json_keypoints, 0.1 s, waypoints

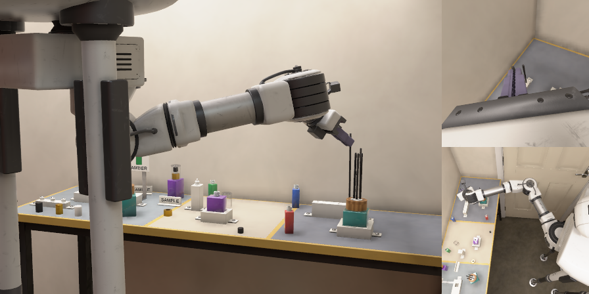R 966 -51 212, 75 -31 -59, -38 -92 0, 3. Base. Camera -406 -859 422, 73 67 -14, 68 -74 0
{"arm": {"points": [876.3, -14.5, 282.6, 970.7, -40.6, 212.3, 961.8, -62.1, 212.2]}, "base": [0.0, 0.0, 0.000]}

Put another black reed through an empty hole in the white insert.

{"arm": {"points": [868.7, -15.5, 303.1, 962.5, -42.7, 232.6, 954.8, -61.4, 232.6]}, "base": [-0.5, 0.0, 0.000]}
